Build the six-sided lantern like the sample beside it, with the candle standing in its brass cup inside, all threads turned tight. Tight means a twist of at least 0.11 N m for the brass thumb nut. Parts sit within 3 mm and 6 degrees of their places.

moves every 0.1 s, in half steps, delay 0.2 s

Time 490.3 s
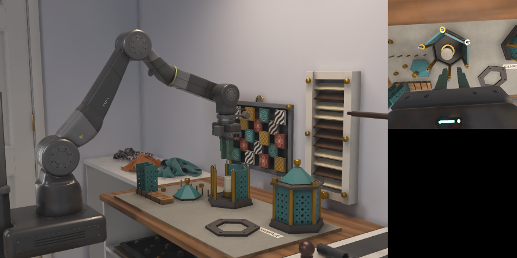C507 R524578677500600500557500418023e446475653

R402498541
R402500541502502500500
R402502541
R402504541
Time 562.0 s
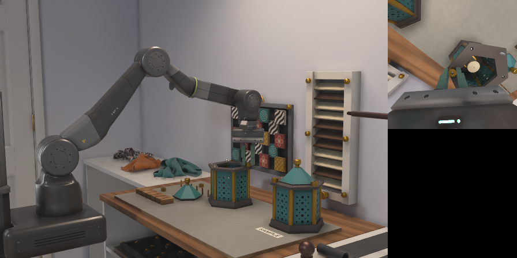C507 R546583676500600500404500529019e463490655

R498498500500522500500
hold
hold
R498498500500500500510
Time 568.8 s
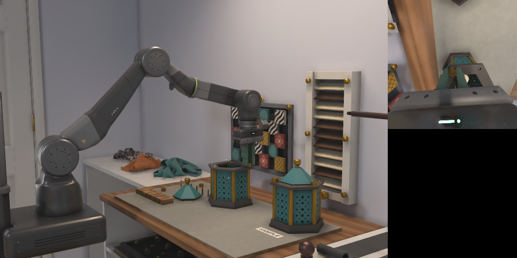C507 R546584676500600500415500448019e463490655

R498498500500612500500
R498498500500612498500
R498498500500586498500
R498498500500540500500
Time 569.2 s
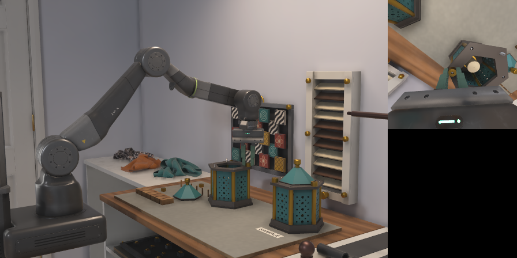C507 R546584676500600500404500529019e463490655

R498498500500510500500
hold
hold
R498498500500500500510
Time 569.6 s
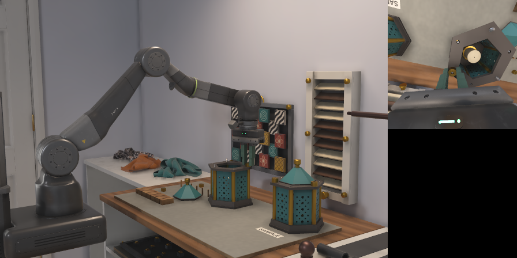C507 R546584676500600500423500563019e463490655

R498498500500500500508
hold
hold
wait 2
R498500500500474500500
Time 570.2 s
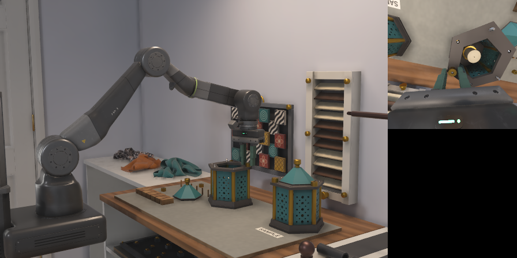C507 R546584676500600500423500564027e463490655

R498500500500428500500
R498498500500398500500
R496498499500390500500
R496498501500388500500
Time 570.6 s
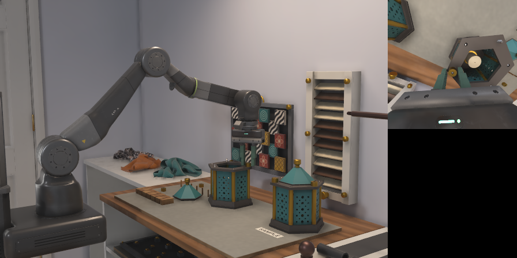C507 R547584676500600500405500532027e463490655

R498498501500386500500
R498498500500386500500
R499498498500388500500
R498498500500388500500
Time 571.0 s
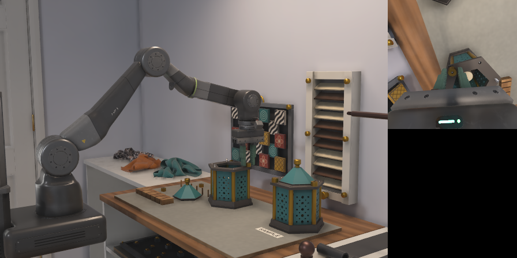C507 R546584676500600500414500450027e463490656

R498498500500388500500
R498498500500388500500
R498498500500388500500
R498498500500388500500
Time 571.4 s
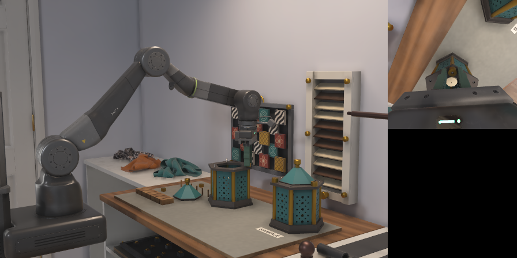C507 R546584676500600500481500402027e463490655

R498498500500388500500
R498498500500388500500
R498500500500388500500
R498500500498386500500
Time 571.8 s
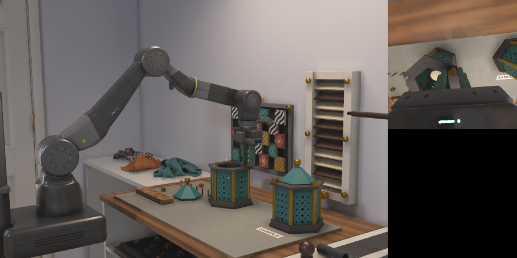C507 R546584676500600500562500421027e463490655

R498498500498386500500
R496498501500388500500
R498498500500388500500
R498498500500388500500
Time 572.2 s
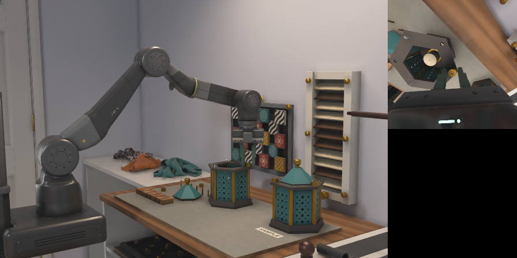C507 R546584676500600500600500495027e463490655

R498498500500388500500
R498498500500414500500
R498498500500458500500
hold
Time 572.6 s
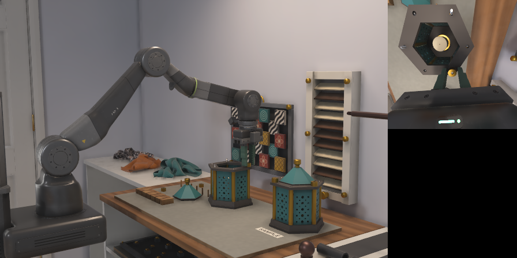C507 R546584676500600500571500570027e463490655

hold
R498498500500502500473
hold
hold
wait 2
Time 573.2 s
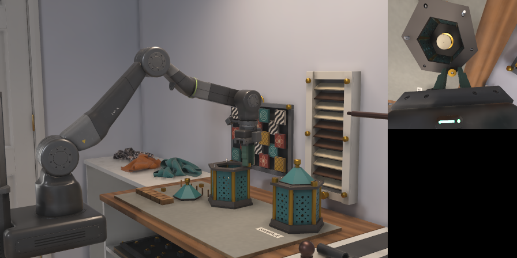C507 R546584676500600500564500577027e463490655

hold
R498498500500506498500
R498498500500544498500
R498500500500584500500
R498500500500602500500
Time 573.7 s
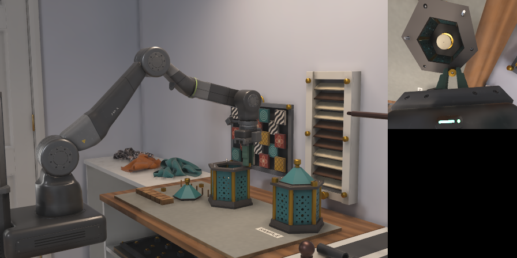C507 R546584676500600500565500576019e463490655

R498498500500604500500
R498498500500606500500
R498500500500606498500
R498498500500604498500
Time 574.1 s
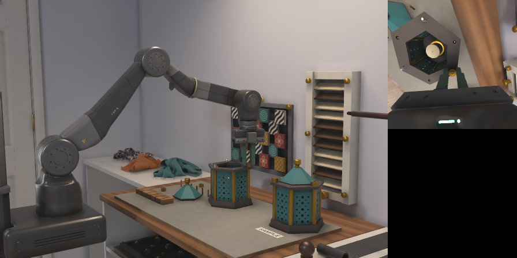C507 R546584676500600500599500516019e463490655

R498498500500604500500
R498498500500606500500
R498498500500606500500
R498498500500606500500
